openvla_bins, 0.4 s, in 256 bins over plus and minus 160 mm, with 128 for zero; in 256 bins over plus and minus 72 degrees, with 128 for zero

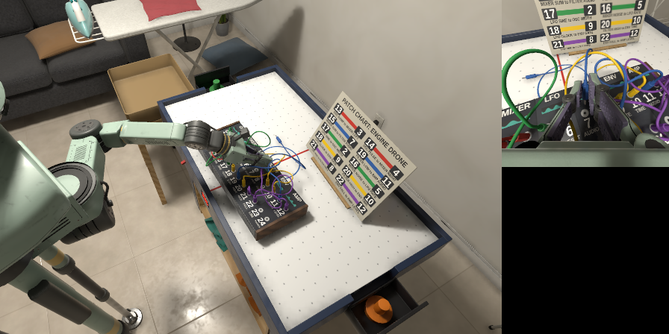R 43 -26 1040, 80 26 53, 15 77 -62, 11. Base. Camera 1660, 0 -63 -78

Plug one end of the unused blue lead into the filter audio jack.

129 130 130 128 128 128 16 128 128 128
